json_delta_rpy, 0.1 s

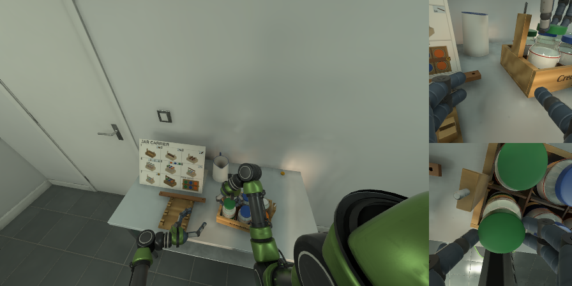R 453 -231 153, -2 0 -100, -26 -96 0, 51, tips 0 -34 145, 12 34 147, -12 34 146. L 469 -61 83, 49 -85 -21, -87 -50 0, 85, tips 0 52 145, 12 -51 147, -12 -50 146. Base. Head -20 41. Camera 112 -29 878, 71 -26 -66, -34 -94 0

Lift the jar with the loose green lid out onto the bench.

{"right": {"position": {"x": -0.8, "y": 0.2, "z": -3.7}, "grip": 0.29}}
